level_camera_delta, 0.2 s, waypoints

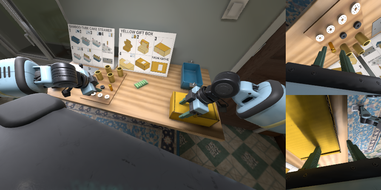R 196 416 239, -34 94 10, -24 1 -97, 71. L -258 398 375, 9 84 53, -44 -44 78, 36. Base. Camera 513, 0 78 62, 100 0 0

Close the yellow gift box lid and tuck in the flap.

R519490507499500500460 L444502506506503509500 B500500500
